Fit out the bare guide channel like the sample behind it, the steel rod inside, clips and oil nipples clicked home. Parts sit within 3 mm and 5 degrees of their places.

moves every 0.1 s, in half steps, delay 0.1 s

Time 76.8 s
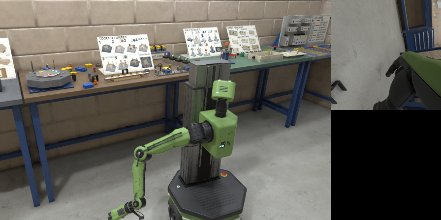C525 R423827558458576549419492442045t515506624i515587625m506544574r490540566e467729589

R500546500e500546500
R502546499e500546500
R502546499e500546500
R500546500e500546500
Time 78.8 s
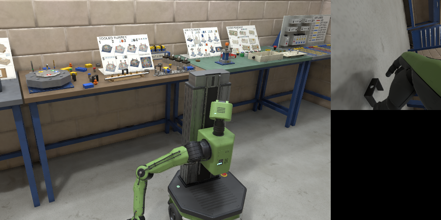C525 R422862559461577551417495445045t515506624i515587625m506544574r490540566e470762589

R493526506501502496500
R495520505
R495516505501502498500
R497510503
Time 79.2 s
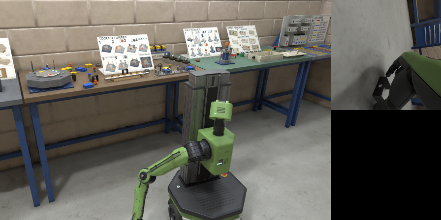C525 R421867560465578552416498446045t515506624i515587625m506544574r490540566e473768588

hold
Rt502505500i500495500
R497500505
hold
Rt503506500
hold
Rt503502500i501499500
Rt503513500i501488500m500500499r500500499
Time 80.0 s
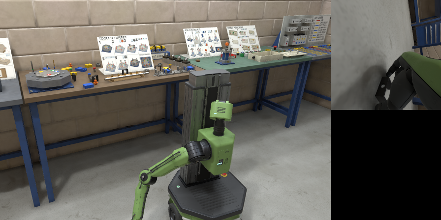C525 R421868560465578552415498447045t512506624i514587625m506544574r490540566e475770587

Rt504524499i502477498m500500497r500500497
Rt504533496i503469495
R500500500t505530494i504472493m500500497r500500497
R500494500498498501500t505528493i504473493m500500497r500500497
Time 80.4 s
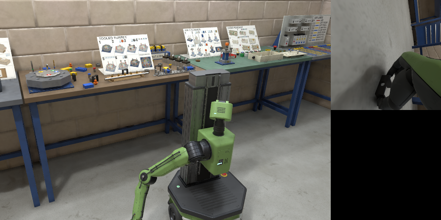C525 R420868560465578553415498447027t512518624i515575625m506544571r490540563e474770587

R500482500499498502500i504472493m500500497r500500497
R499470498497496505500t503527493m500500497r500500497
R500464500497496505500i502472492m500500497r500501497
R501466502497496505500
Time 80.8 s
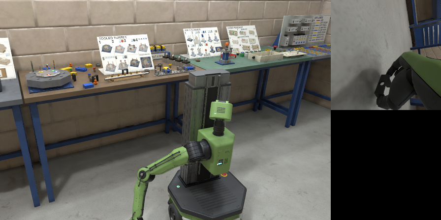C525 R420864560463578551417496445026t514519624i516575625m506544567r490540559e472766589

R501470502499498504500m500500497r500501498
R500478500499498504500
R502490499
Rm500501498r499501499
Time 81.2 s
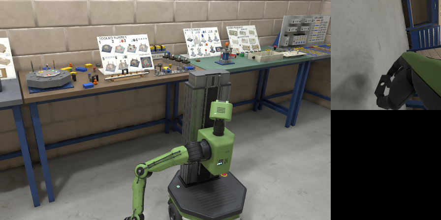C525 R420858560459577549418492444026t514519624i515575625m506544564r490542557e468760590

R500500500
hold
R500498500
R500494500
R500488500e500488500
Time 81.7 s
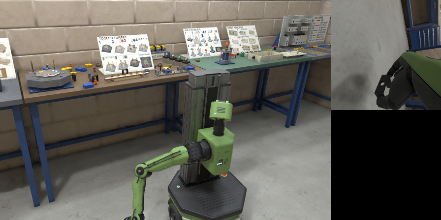C525 R420858560459577549418492443026t514519624i515575625m506545563r489543556e468759590

R500480500e502480499
R500472500e502474499
R500468500e500468500
R500462500t501527493r500501500e500462500
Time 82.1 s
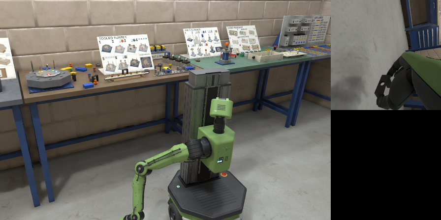C525 R420852560459577549418492443026t514519624i515575625m506545563r489543556e468753590

R500456500e498456501
R500448500e496450499
R499444498e494446500
R499446498e496448499
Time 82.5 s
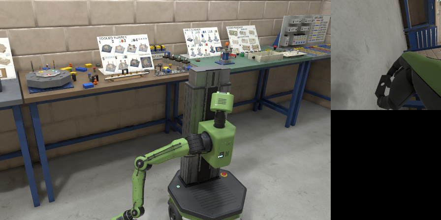C525 R420843560459577549418492443026t512519624i515575625m506545563r489543556e467746590

R500452500e498452501
R500452500e498454501
R500454500e500456500
R500452500e498454501
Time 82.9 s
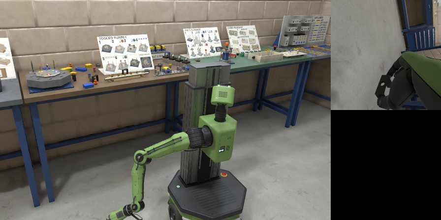C525 R420832560458577548418492443026t512519624i515575625m506545563r489543556e467735590

R500454500e498454501
R498452501e500454500
R500454500e500454500
R500452500e500454500
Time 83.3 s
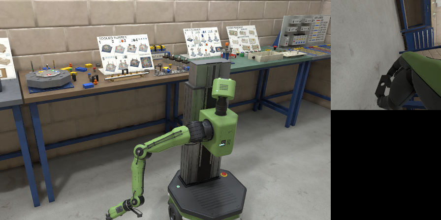C525 R420823560458577548418492443026t512519624i515575625m506545563r489543556e467725590

R500452500e498454501
R500452500e498452501
R500454500e500456500
R500454500e500456500
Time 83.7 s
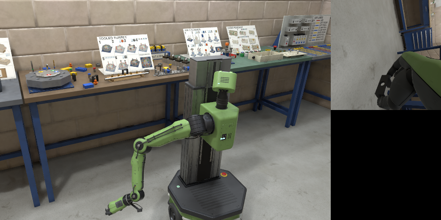C525 R420812560458577548418492443026t512519624i515575625m506545563r489543556e467715590

R500452500e500454500
R499452498e498454501
R499452498e498454499
R500456500e500456500
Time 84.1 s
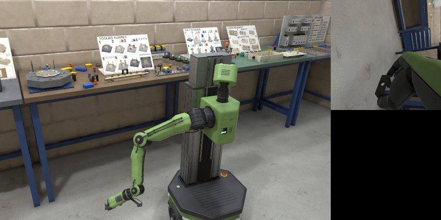C525 R420801560458577548418492443026t512519624i515575625m506545563r489543556e467702590

R500454500e500456500
R500454500e500454500
R500452500e500454500
R500450500e498452501
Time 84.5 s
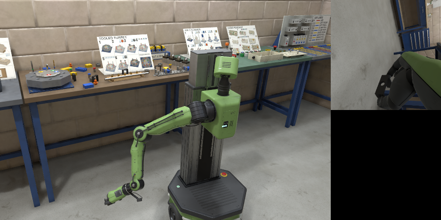C525 R420793560458577549418492443026t512519624i515575625m506545563r489543556e467695590

R500452500e498454501
R500452500e498454501
R500454500e500456500
R500452500e498454501
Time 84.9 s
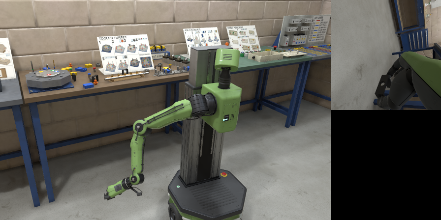C525 R420783560458577548418492443026t512519624i515575625m506545563r489543556e467685590

R500454500e500454500
R500452500e500454500
R500454500e500456500
R499454498e500456500
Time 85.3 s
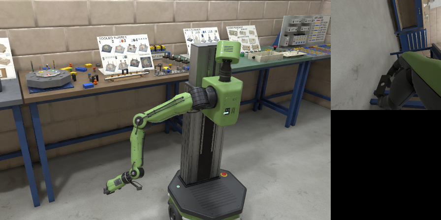C525 R420773560458577549418492443026t512519624i515575625m506545563r489543556e467675590

R499454498e500456500
R500456500e500458500
R500462500e504462501
R500468500e504470501
